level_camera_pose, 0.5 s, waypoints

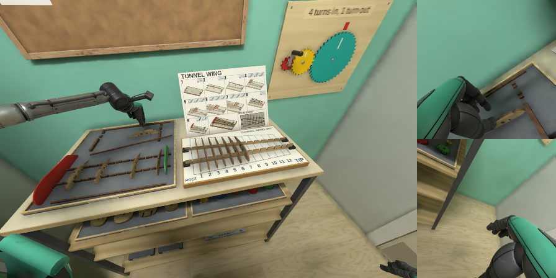R 478 565 19, 0 100 0, 26 0 96, 96, tips 15 -12 123, 21 106 124, 4 106 125, -13 107 122, -28 104 102. L -325 345 561, -2 99 10, 23 10 -97, 3, tips 15 -34 125, 16 -61 125, 6 -43 74, -10 -40 66, -21 -39 60. Base. Head 15 30. Camera 1275, -3 63 77, 100 4 0
R620641255500600500526500596096t500500500i500500500m500500500r500500500l500500500 L419586390498599510523510403003t500500500i500500500m500500500r500500500l500500500 B500500500 E500500

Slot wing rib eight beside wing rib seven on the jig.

L418597391497599511525511404004i500501500r500500499
